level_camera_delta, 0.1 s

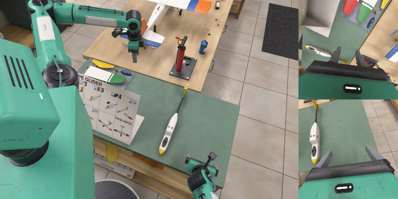R 245 949 339, 28 71 65, 92 0 -40, 110. L -68 754 817, 0 100 -1, 13 1 99, 48. Base. Camera 1065, 0 81 58, 100 0 0

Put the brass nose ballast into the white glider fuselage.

R494500503 L467542539501509500488 B500500500
